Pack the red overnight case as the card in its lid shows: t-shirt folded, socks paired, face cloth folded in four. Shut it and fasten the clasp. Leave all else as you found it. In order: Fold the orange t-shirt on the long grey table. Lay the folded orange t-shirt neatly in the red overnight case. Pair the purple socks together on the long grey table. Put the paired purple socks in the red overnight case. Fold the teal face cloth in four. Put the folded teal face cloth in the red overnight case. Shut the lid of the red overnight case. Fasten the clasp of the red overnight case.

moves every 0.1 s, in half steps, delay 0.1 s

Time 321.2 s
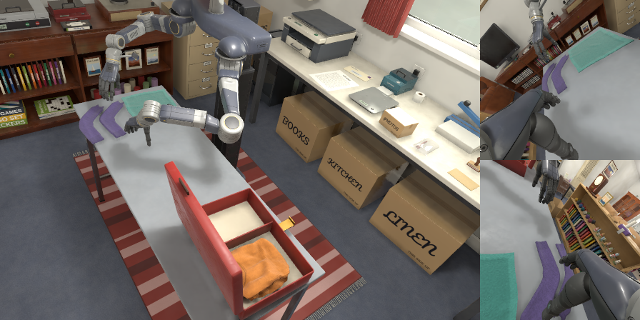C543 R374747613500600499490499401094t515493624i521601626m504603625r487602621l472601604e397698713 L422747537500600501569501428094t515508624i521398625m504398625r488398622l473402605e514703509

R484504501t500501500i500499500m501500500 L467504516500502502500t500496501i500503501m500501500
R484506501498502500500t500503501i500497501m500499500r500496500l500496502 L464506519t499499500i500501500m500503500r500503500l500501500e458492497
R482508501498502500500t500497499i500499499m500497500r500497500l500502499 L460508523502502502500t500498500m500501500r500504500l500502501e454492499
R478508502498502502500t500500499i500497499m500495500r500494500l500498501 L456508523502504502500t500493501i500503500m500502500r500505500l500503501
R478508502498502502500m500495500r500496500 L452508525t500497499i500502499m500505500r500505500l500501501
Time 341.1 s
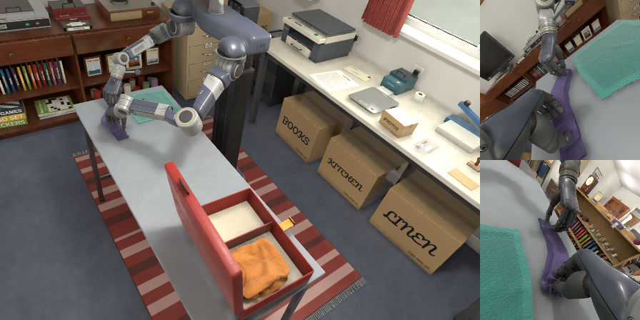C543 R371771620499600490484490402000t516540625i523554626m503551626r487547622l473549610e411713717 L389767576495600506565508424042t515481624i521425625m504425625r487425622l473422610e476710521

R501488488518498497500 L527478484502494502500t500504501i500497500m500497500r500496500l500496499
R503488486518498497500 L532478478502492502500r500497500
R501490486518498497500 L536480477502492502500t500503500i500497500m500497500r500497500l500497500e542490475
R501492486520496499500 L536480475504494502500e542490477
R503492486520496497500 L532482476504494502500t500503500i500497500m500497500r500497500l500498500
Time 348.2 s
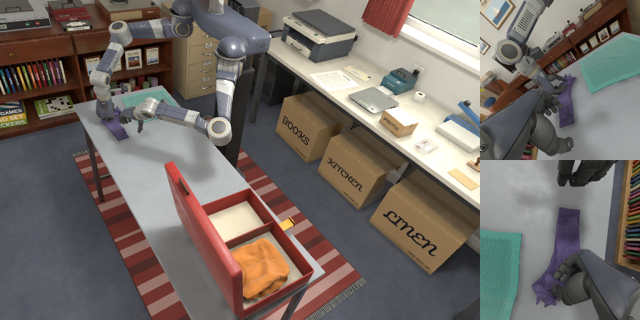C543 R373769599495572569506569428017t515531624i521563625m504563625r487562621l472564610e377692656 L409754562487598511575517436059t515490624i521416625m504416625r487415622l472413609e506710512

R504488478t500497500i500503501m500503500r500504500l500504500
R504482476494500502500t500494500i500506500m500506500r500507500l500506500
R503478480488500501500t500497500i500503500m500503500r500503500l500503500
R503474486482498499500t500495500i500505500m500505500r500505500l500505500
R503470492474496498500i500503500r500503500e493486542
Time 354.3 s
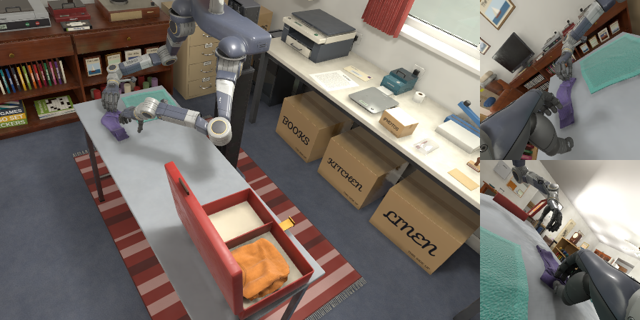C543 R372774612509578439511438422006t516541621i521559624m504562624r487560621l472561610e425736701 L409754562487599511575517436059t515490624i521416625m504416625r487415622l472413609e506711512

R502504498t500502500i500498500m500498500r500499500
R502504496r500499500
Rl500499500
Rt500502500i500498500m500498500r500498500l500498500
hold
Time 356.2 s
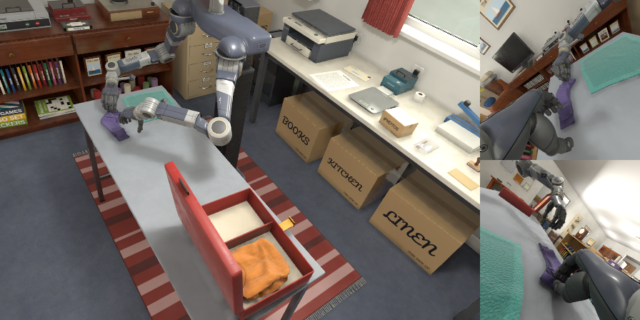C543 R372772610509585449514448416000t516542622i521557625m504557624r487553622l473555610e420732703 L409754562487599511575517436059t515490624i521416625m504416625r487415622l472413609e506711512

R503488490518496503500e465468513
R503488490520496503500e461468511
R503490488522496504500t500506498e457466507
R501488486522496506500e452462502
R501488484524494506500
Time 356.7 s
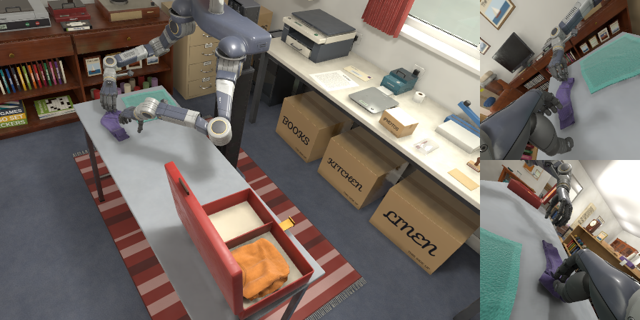C543 R372769608507594466519465408000t516542623i521557625m504557624r487553622l473555610e410724705 L409754562487599511575517436059t515490624i521416625m504416625r487415622l472413609e506710512

R503490484524494506500
R503490484524494506500
R503492484524494506500m500498500
R503494484523494508500
R503494486521492508500
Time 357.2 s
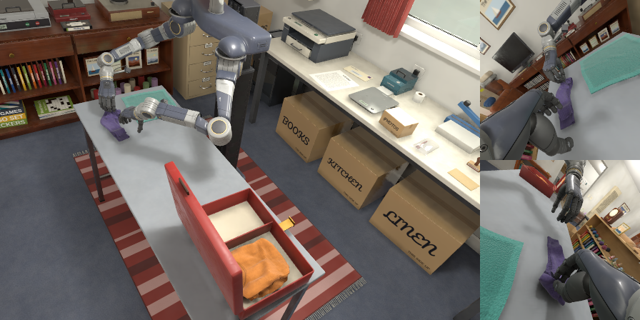C543 R372766604503599489526488404000t516542623i521557625m504556624r487553622l473555610e396713701 L409754562487599511575517436059t515490624i521416625m504416625r487415622l472413609e506710512

R505496486521492508500i499495498
R503498486520494507500e458460469
R503498488518494505500
R503498490516494505500
R505498490514494505500
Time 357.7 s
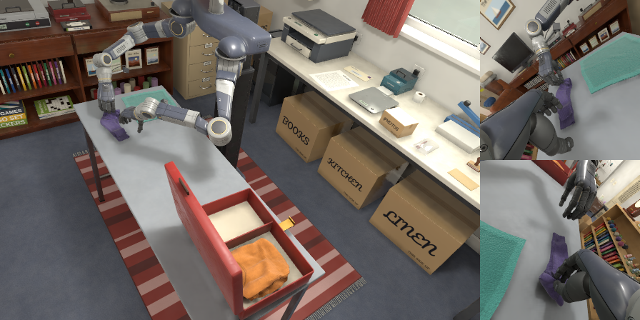C543 R372765601497600508532508406000t515542623i521557625m504556624r487553622l473555610e386704693 L409754562487599511575517436059t515490624i521416625m504416625r487415622l472413609e506710512

R503500492512496503500
R502500494510498503500
R502500494508498503500
R502502496506496502500
R502502498506498502500
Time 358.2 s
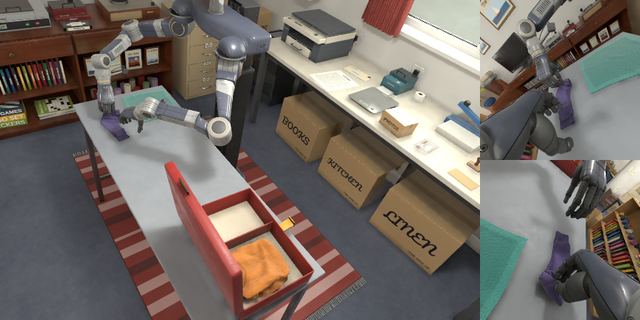C543 R372765599494598517535518408000t515542623i521557625m504556624r487553622l473555610e383701687 L409754562487599511575517436059t515490624i521416625m504416625r487415622l472413609e506710512

R502500498
Rt501507498
hold
hold
Rr500499500l500499500
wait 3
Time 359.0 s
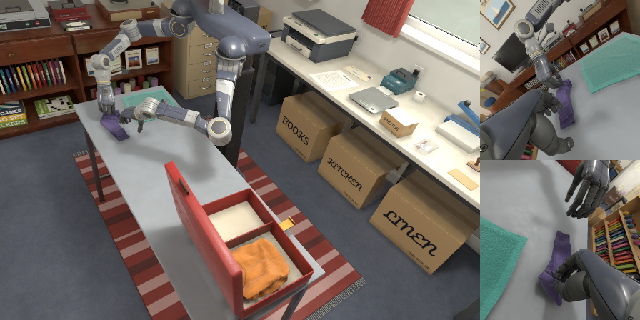C543 R372765599493598519535521409000t516542623i521557625m504556624r487552621l473554610e382700686 L409754562487599511575517436059t515490624i521416625m504416625r487415622l472413609e506710512

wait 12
R502502498502498502500
R502502496504496502500
R502502496506496502500
R502502494508496503500
R504502494510496505500
R505502492510496505500
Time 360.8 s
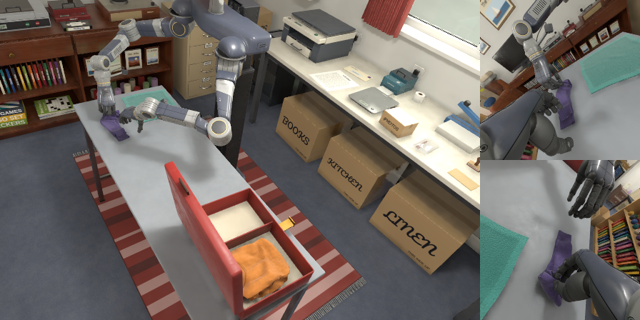C543 R373765598490597524538526411000t516542623i521557625m504556624r487552621l473554610e380698682 L409754562487599511575517436059t515490624i521416625m504416625r487415622l472413609e506710512

R505502490512494505500
R505504488514492507500
R503506486515492509500
R505506484515490509500e488476451
R507506484516490507500e490478447
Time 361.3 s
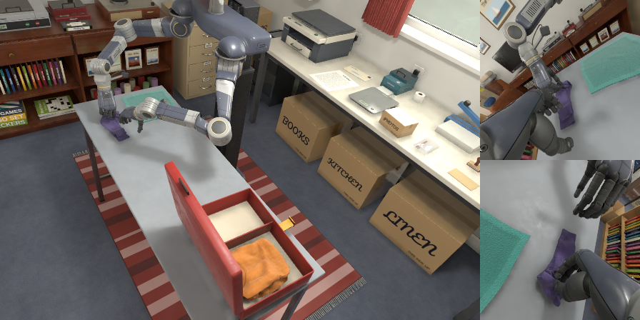C543 R373765595482592535541540418000t516542623i521557625m504556624r487552621l473554610e377694671 L409754562487599511575517436059t515490624i521416625m504416625r487415622l472413609e506710512

R507506484517490509500e492478445
R507508484517490509500
R507510484515492509500
R507510486513492509500
R507512488513492509500
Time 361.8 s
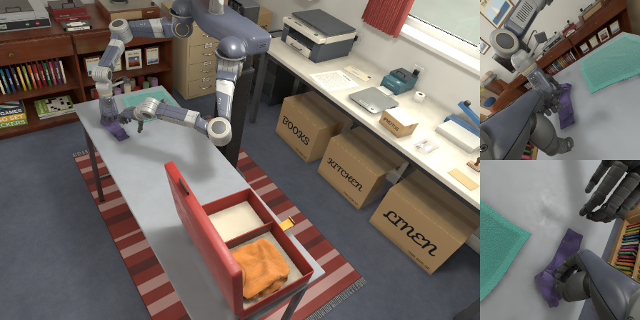C543 R374767591471583547544555429000t516542623i521557625m504556624r487552621l473554610e377691657 L409754562487598511575517436059t515490624i521416625m504416625r487415622l472413609e506711512

R507510488511492509500
R507508490510494507500
R507508492508496505500
R504508494506496504500
R504508494506496504500
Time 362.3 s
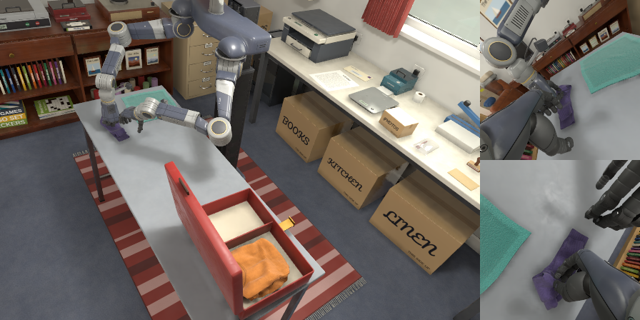C543 R375769588463576553544564438000t516542623i521557625m504556624r487552621l473554610e378691648 L409754562487598511575517436059t515490624i521416625m504416625r487415622l472413609e506711512

R502506496
R502504498502498502500
R502502500
hold
hold
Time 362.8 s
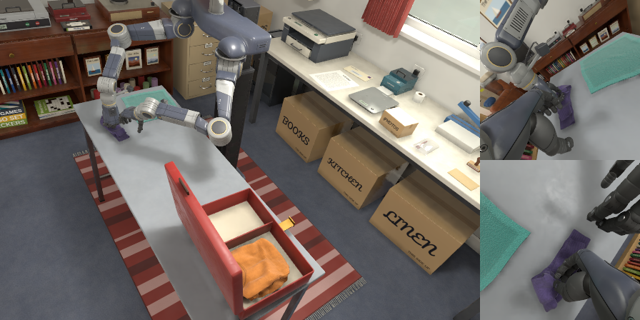C543 R376770587460574554544567440000t516542623i521557625m504556624r487552621l473554610e379691646 L409754562487598511575517436059t515490624i521416625m504416625r487415622l472413609e506711512

hold
L506500500
R502502500 L512500497
L518500495502498502500e520496497
R504502498502498500500 L522500496
R504504496502498502500 L527500492502498502500
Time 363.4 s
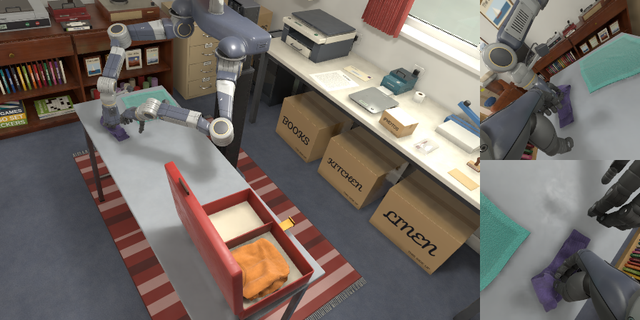C543 R376770587460574554544567441000t516542623i521557625m504556624r487552621l473554610e379691646 L411754561486598512575518437059t515490624i521416625m504416625r487415622l472413609e511710512

R504504496502498502500 L531500488504496504500
R504504498502498502500 L533500488504496504500
R504504498 L533500490502498504500
R504504498502498500500 L529500492502498502500
L525500494502498502500
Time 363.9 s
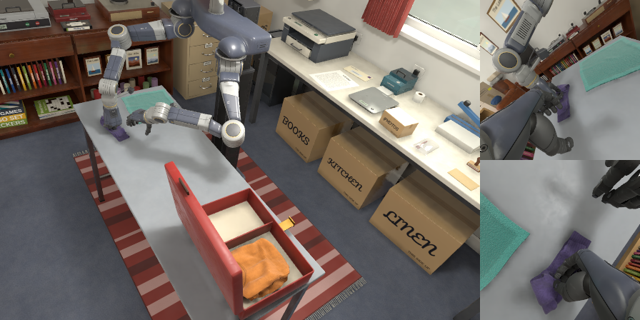C543 R377771586458573554544569443000t516542623i521557625m504556624r487552621l473554610e380691643 L420753558482597514576523440059t515490624i521416625m504416625r487415622l472413609e523713515

R502502500500498502500 L519502493502498502500
R502502500 L514502497
hold
hold
hold
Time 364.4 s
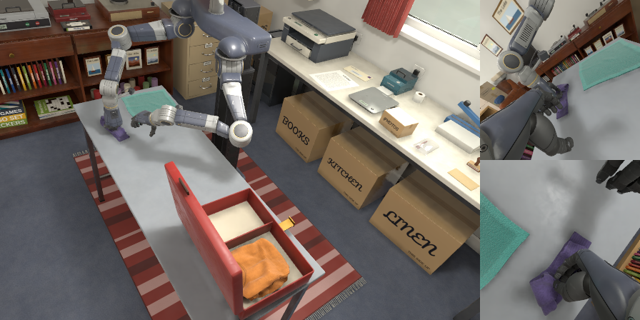C543 R377771585457572554545569443000t516542623i521557625m504556624r487552621l473554610e380691643 L423753557481597515577524441059t515490624i521416625m504416625r487415622l472413609e527714517

hold
L502500500
Rt500506498
R502498502t500502499i500497499m501500500r500503500l500502500
Rt500494501i500502501m500504501r500508500l500505499 L500502502
R500496500t499490502i500504501m500505501r500508500l499509500
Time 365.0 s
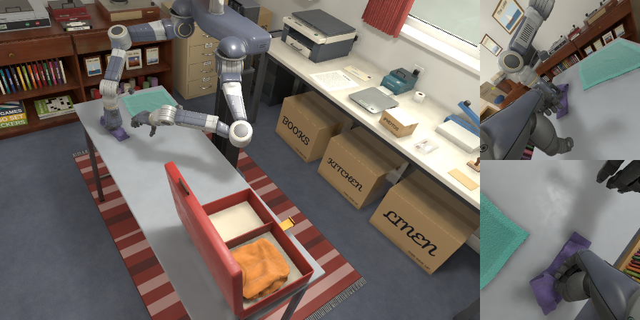C543 R377770585457572554545569443000t516542623i521557625m504556625r487553621l473555610e380691643 L423753557481597515577524441059t515490624i521416625m504416625r487415622l472413609e527714517

R502496500t499488501i500507500m500507500r500509500l500510500
R504496498i500506500m500505500r500507500l500508500
R506496494t500495500i500505500m500504500l500505500
R509496491t500496500i500504500m500504500r500504500l500504500
R511494489t501496500i500504500m500505500r500504500l500505500
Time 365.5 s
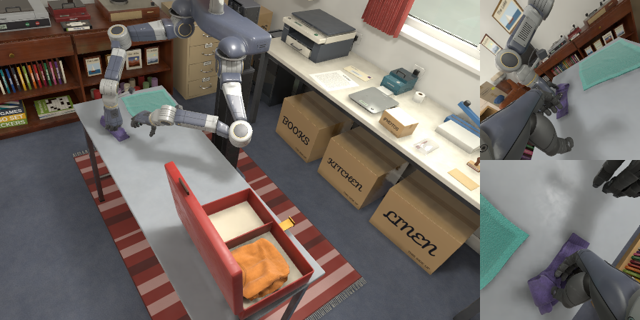C543 R378769584457572554545569443020t515529624i521565625m504564625r487565621l472567609e380691642 L423753557481597515577524441059t515490624i521416625m504416625r487415622l472413609e527714517

R513490485
R513486483498500498500t500495500i500504500m500504500r500505500l500505500e503486482
R513482485494502496500m500503500
R511476489489506491500t500495500i500505500m500505500r500505500l500505500
R506470494483508487500
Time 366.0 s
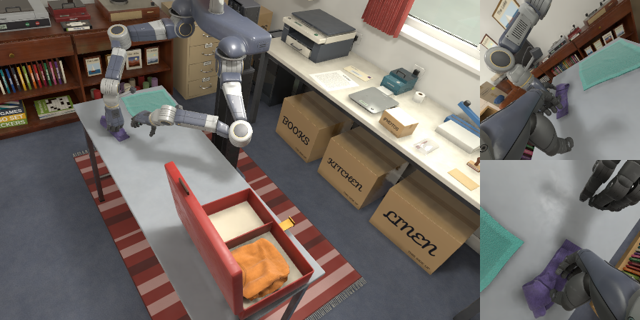C543 R381765580459575553546567441032t515523624i521570625m504570625r487571621l472573609e380689640 L423753557481597515577524441059t515490624i521416625m504416625r487415622l472413609e527714517

R500468500479508484500t500495500i500505500m500505500r500505500l500505500
R496470506475512484500
R495476510477512486500
R497488508489506491500
hold
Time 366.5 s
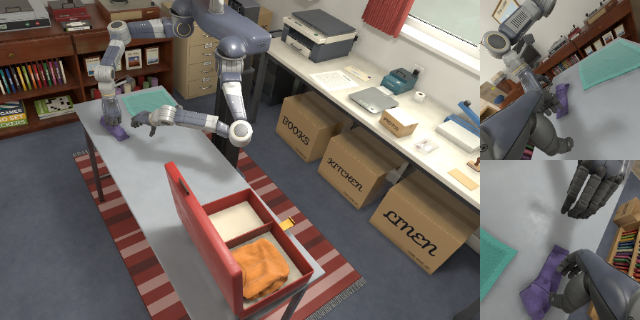C543 R381758579474588540547547426043t515518624i521575625m504576625r487577621l472579609e377690653 L423753557481597515577524441059t515490624i521416625m504416625r487415622l472413609e527714517

R500502500500500500500
hold
R500502504
R497498508496502498500
R497496510492504495500
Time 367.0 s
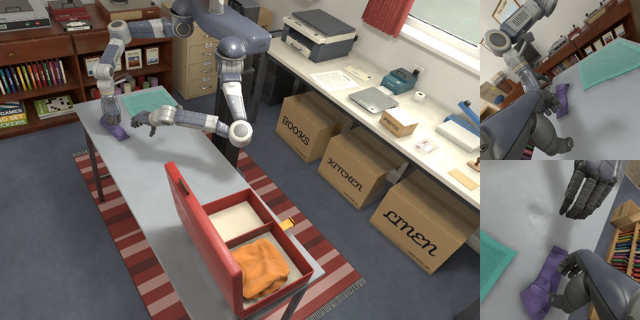C543 R381758580475589539548546425043t515518624i521576625m504576625r487577621l472579609e377690654 L423753557481597515577524441059t515490624i521416625m504416625r487415622l472413609e527714517

R495496512490504495500e496496528
R495498514488504495500
R493496516488504495500
R493496516486504493500t500499500i500501500m500501500
R491496517485506491500
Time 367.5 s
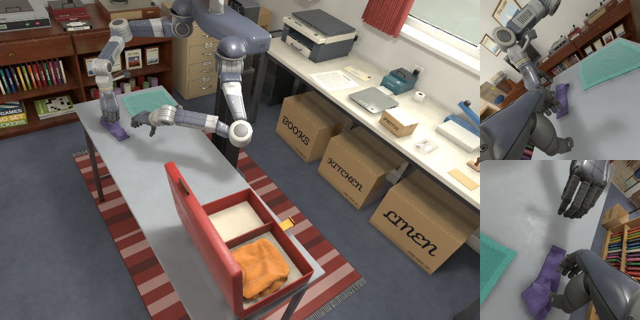C543 R379756582481593531547536419043t515518624i521576625m504576625r487577621l472579609e377692664 L423753557481597515577524441059t515490624i521416625m504416625r487415622l472413609e527714517

R490496521483508491500i500501500r500501500l500501500
R490496523479508490500i500501500
R488498525477510488500t500499500i500501500m500501500r500501500
R486500529475510486500
R488500529473510486500i500501500r500501500l500501500e526532560
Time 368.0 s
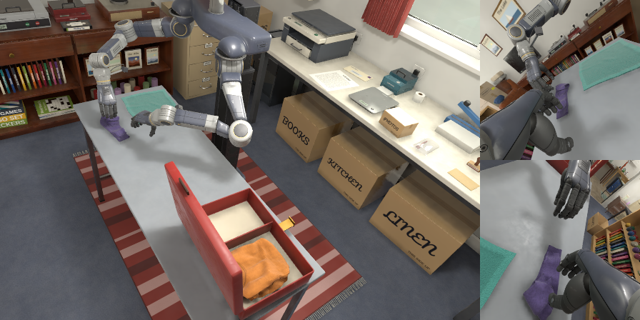C543 R377755587493599513542515411045t515517624i521577625m504577625r487577621l472579609e381700680 L423753557481597515577524441059t515490624i521416625m504416625r487415622l472413609e527714517

R486502529473510488500
R486504533471510488500
R485508535469512488500
R487514535467512490500
R487518535467510490500
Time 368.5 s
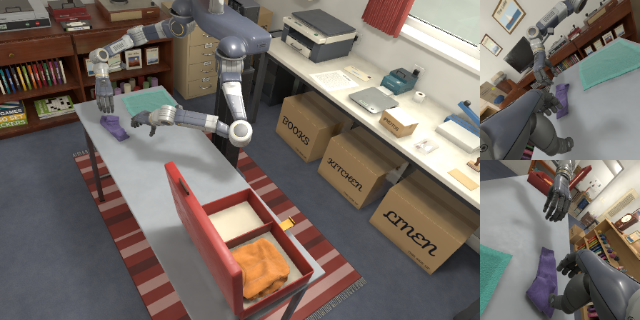C543 R373756595505599485533484407046t515517624i521578625m504578625r487578621l472580609e394714697 L423753557481597515577524441059t515490624i521416625m504416625r487415622l472413609e527714517

R488520531469510490500
R490520523471510492500e553544516
R495522518473510492500e548538508
R499524512475508492500
R501524508476506494500
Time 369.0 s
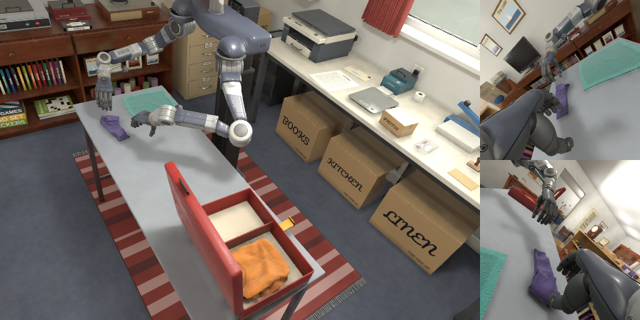C543 R370761601510589456521455413046t515517624i521578625m504578625r487578621l472580609e410728700 L423753557481597515577524441059t515490624i521416625m504416625r487415622l472413609e527714517

R502524504478504494500
R500524504480502495500
R502524502482502497500
R502522502486502497500
R502518500492502497500
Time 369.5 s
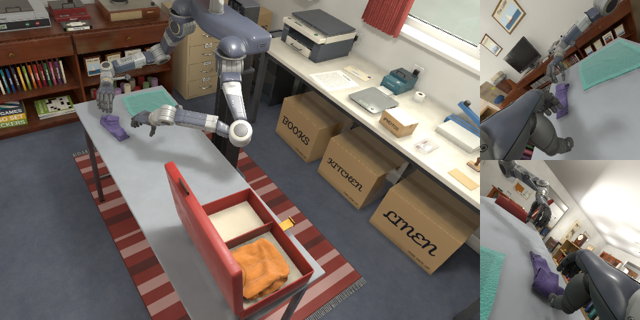C543 R370767601513578439516438423046t515517624i521578625m504578625r487578621l472580609e417735696 L423753557481597515577524441059t515490624i521416625m504416625r487415622l472413609e527714517

R502516498496500500500
R502516498
R502514498
R500508498
R500504500
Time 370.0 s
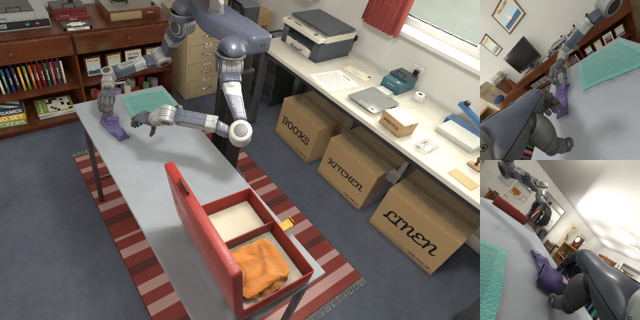C543 R370770600513577437515436425046t515517624i521578625m504578625r487578621l472580609e418736694 L423753557481597515577524441059t515490624i521416625m504416625r487415622l472413609e527714517

Rt500499500
hold
Rt500501500i500499500r500498500l501498500
R502504498t501506500i500497500m500499500
Rt501509499i500495500m500498500r500496500l500496500
R502504496498500500500t501511498i500494499m500496499
R502504496t500506499m500496500r500496500l500496500
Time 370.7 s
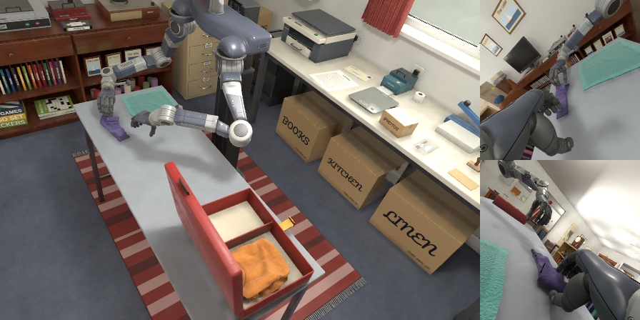C543 R370771600513576437515436425034t516525623i521573625m504576625r487575621l472577609e418736693 L423753557481597515577524441059t515490624i521416625m504416625r487415622l472413609e527714517

R502504498t499497501i500499500m500499500r500499500l500499500
R500504498t499497502i500498501m500496501r500496500l500496500
R500504498t499495501i500501501m500499500r500496500l500496500
R502504498t500503500i500499500r500495500l500495500
R502504498t501509498i500496499m500497499r500496500l500496500
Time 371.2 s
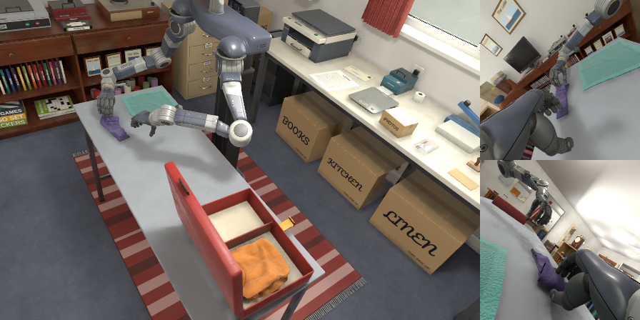C543 R371772599513576437515435425032t515524624i521571625m504572625r487569621l472571609e418737693 L423753557481597515577524441059t515490624i521416625m504416625r487415622l472413609e527714517

R502504496t501512498i500494499r500497500
R502504496
R502504496t500506499i500497500m500497500r500498500l500498500
R502504498t500504499i500497500m500497500r500497500l500497500
R502504498m500497500
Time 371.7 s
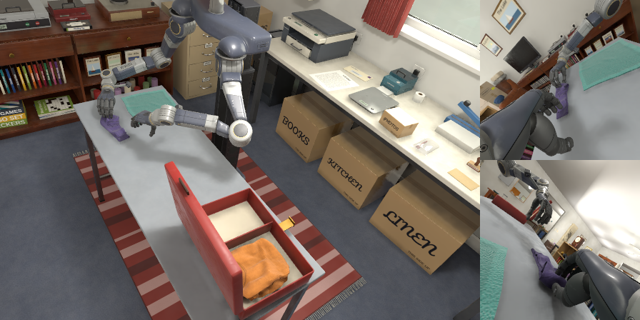C543 R371773598513576437515435425015t516537622i521565625m504568625r487565621l472567609e418737692 L423753557481597515577524441059t515490624i521416625m504416625r487415622l472413609e527714517

R502504498t500503500i500497500m500497500r500497500l501497500
R502504496t500503500i500497500
R502504496m500498500r500498500l500498500e494496504
R502504498t500503499i500496499m500497500r500497500l500497500
R500504498t500504499r500497500l500497500
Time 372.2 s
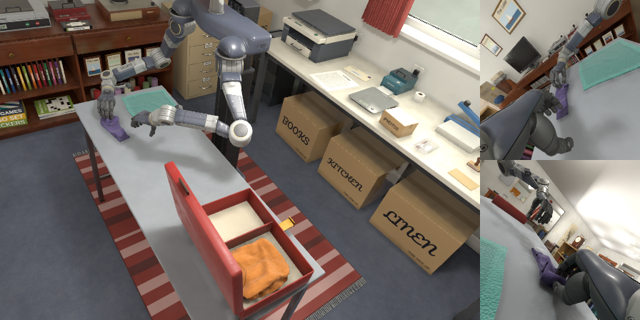C543 R371773597513576437515435425009t516539622i521562625m504564625r487562621l472564609e417737692 L423753557481597515577524441059t515490624i521416625m504416625r487415622l472413609e527714517

R500504498i500496499m500497500
R502504498
R502504498r500499500l500499500
Rt500504499i500496499m500498499r500498500
Rl500499500
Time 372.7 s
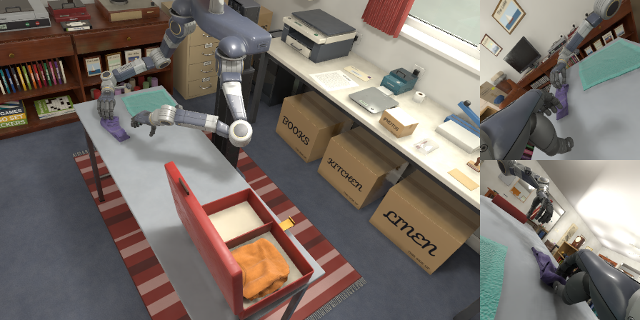C543 R371774596513576437515435425006t516540622i521561625m504562624r487558621l472560609e417737691 L423753557481597515577524441059t515490624i521416625m504416625r487415622l472413609e527714517

Rl500499500
Rl500499500
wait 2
Rm500498500
hold
Rt500505499
Ri500495499
Rr500499500l500499500
Rm500498499
Rt500506498i499494498m500497499l500498500
Rr500499500
hold
R502500498502500500500
R502498498506500500500
R502496498508498503500
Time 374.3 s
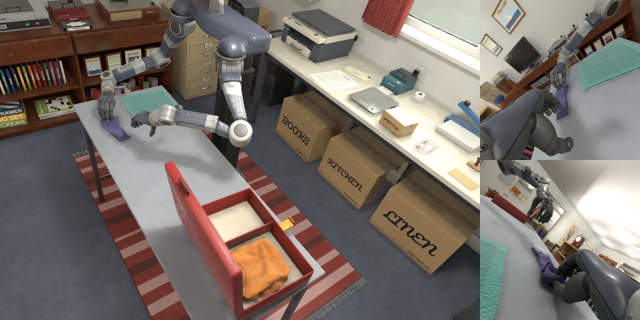C543 R371774596513578438515437424006t515540623i521561625m504561625r487556621l472558609e416736692 L423753557481597515577524441059t515490624i521416625m504416625r487415622l472413609e527714517

R502496498508496503500
R502496498508496503500
R502494498510498503500
R502492496512498503500
R502492496514496503500
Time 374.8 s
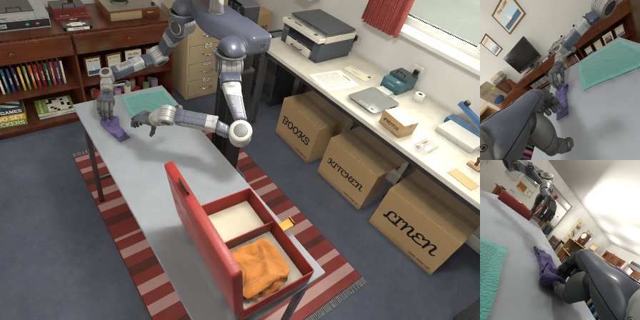C543 R371772595513583446519445419006t515540623i521560625m504561625r487556621l472558609e413734693 L423753557481597515577524441059t515490624i521416625m504416625r487415622l472413609e527714517

R502492494516494503500
R502490494518494505500
R504490494520494505500e461466507
R507490492520494505500e458462505
R507490492521492508500
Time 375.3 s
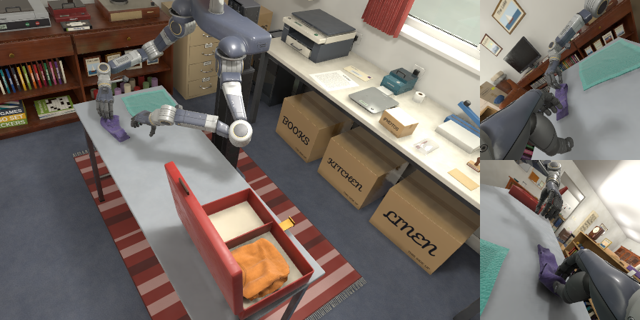C543 R372769594511592462526460412005t515540623i521560625m504560625r487556621l472558609e404726695 L423753557481597515577524441059t515490624i521416625m504416625r487415622l472413609e527714517

R507488490521492508500
R507490490523492508500i500495499
R507492490523492508500
R507492490523492510500
R507494490523492510500r500499500
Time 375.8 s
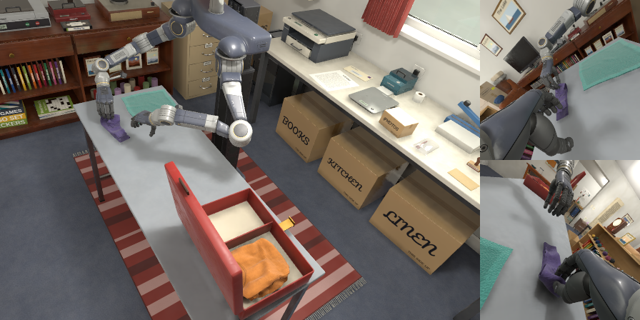C543 R373767592506599484535483408005t515540623i521560625m504560625r487556621l472558609e393716691 L423753557481597515577524441059t515490624i521416625m504416625r487415622l472413609e527714517

R507494490521492510500
R509496491519492509500e464458473
R509498491517492509500
R509498491516492507500
R509498493516492507500
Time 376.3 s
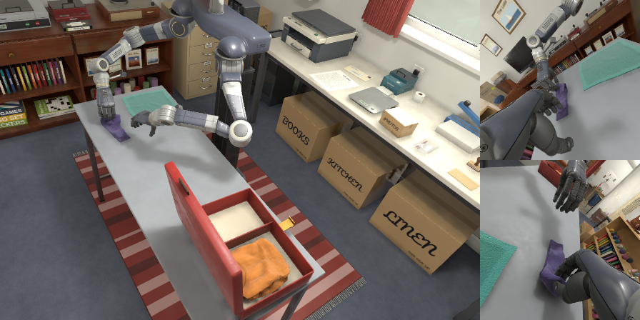C543 R375766590498600503543503410005t515540623i521560625m504560625r487555621l472558609e384707684 L423753557481597515577524441059t515490624i521416625m504416625r487415622l472413609e527714517

R506498494516494507500
R506500494512496505500
R504500494510496505500
R504500496508496505500
R504500496508496505500
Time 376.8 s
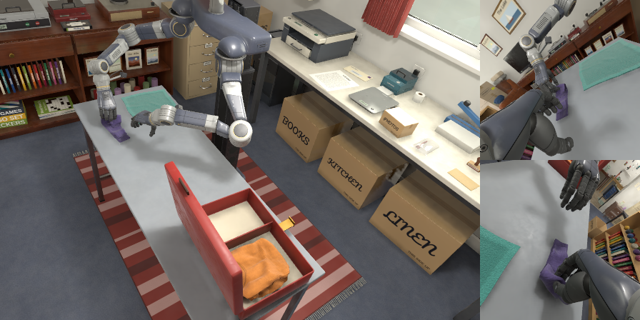C543 R376765589492599514547516413005t515540623i521560625m504560625r487555621l472558609e381702678 L423753557481597515577524441059t515490624i521416625m504416625r487415622l472413609e527714517

R506502496508496505500i500495499
R504502498506498502500
R502500500504498500500t501507498
R502500500m500497499
Rl500499500
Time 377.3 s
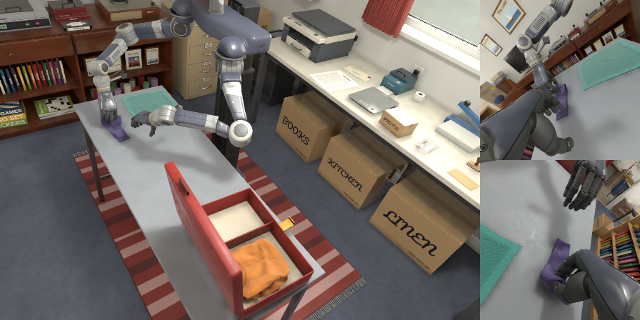C543 R376765588490598518548521415005t516540623i521559625m504560625r487555621l472558609e380700674 L423753557481597515577524441059t515490624i521416625m504416625r487415622l472413609e527714517

Ri499494498
Rt500508497r500499500
hold
Ri500494498
hold
R502502502500500502500
R502502500502500502500 L506502500
R502502498504498502500 L508502499
R504502496506498504500 L510500497
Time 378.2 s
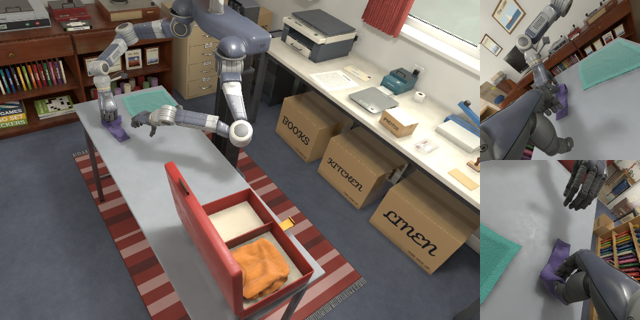C543 R377765588489597520549522416004t515540623i521559625m504559624r487554621l472557609e379700673 L424753557481597515577524441059t515490624i521416625m504416625r487415622l472413609e528714517

R506502496508496505500 L510500497
R506502494510496507500 L512502497
R506502494512496507500 L514502497e510490497
R509504493512496507500e491476465 L516500495
R509504491513494509500 L519500493
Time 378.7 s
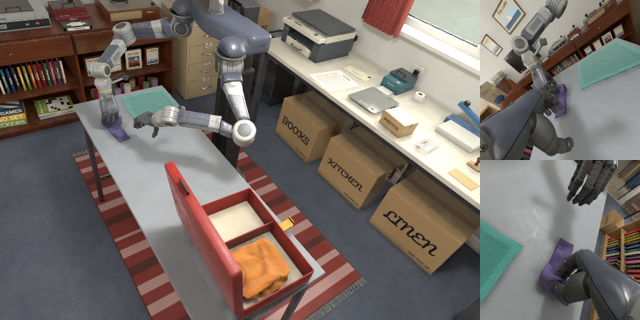C543 R378766586482594528550533420004t515540623i521559625m504559624r487554621l472557609e378696667 L427753555481597515577524441059t515490624i521416625m504416625r487415622l472413609e531713517

R509504491515492511500 L519500493
R511506491517492511500 L519500493
R511508489517494511500 L520500495
R511508489517492513500 L520500495500498500500
R513510489515492513500 L518500495502498502500
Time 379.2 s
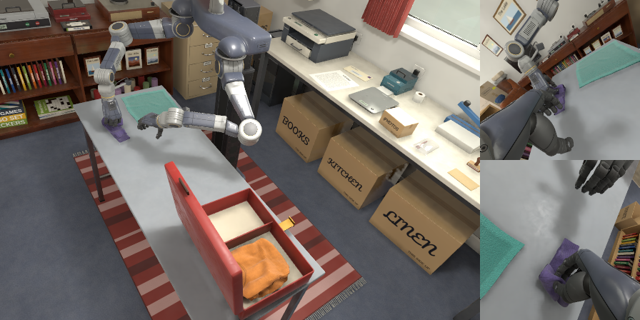C543 R380767583470586541551551430004t515540623i521559625m504559624r487554621l472557609e377692654 L432753553480597515577524441059t515490624i521416625m504416625r487415622l472413609e537713520

R511510489515492511500 L518500495502498502500
R509510491513494511500 L516500495
R509510493511494511500 L512500497502498500500
R508510495511494509500 L510500499502498502500
R506508494510494507500 L510500501500498502500
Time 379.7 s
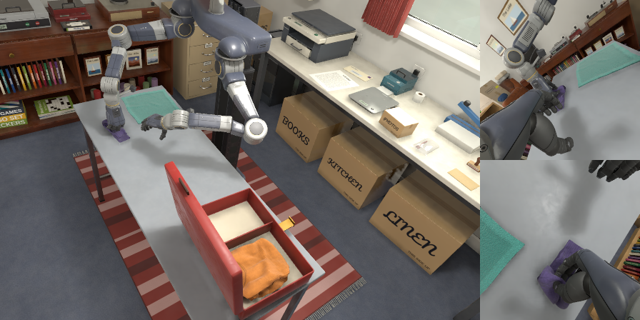C543 R382769581459577549549564441004t515540623i521559625m504559624r487554621l472557609e380691642 L436752552478596516578527443059t515490624i521416625m504416625r487415622l472413609e542713523

R506508496508496507500 L508500501
R506506496506498504500 L508500499500498500500
R504506498504498502500
R502506500504498502500 L504502502
R502504500502498502500
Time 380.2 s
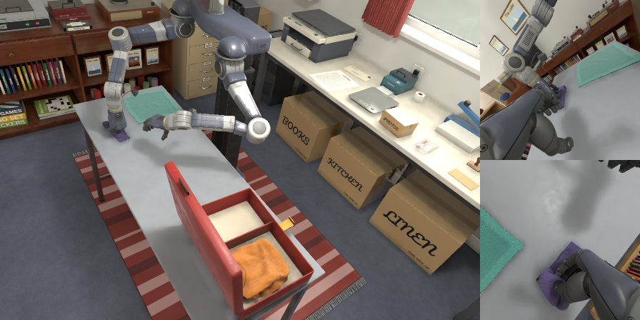C543 R383770580455572552548569446004t515540623i521559625m504559624r487554621l472557609e382691637 L437752551478596516578527444059t515490624i521416625m504416625r487415622l472413609e544713524

hold
hold
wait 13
R502500502t501507498
R502498502t500502499i500497499m501500500r500503500l500502500e498488498
R500496502t500495501i500501500m500502501r500506500l500506500
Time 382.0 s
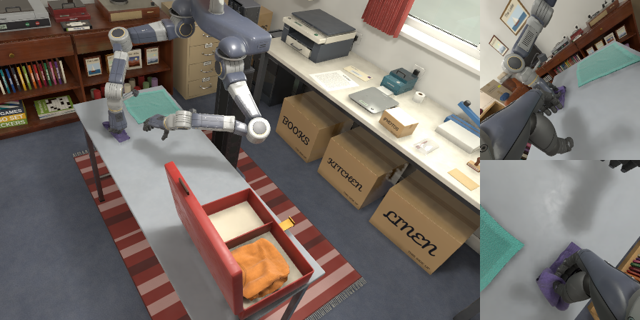C543 R383770580454572552548569446005t516540623i521559625m504559624r487555621l472557609e382690637 L437752551478596516578527444059t515490624i521416625m504416625r487415622l472413609e544713524

R502496500t499491501i500504500m500504501r500509500l500507500
R504496500t500489501i500507501m500506501r500509500l500507500
R504496498t500493500i500504500m500503500r500505500l500505500
R506496494t500493500i500505500m500505500r500506500l500507500
R511496489t500497500m500502500r500503500l500504500
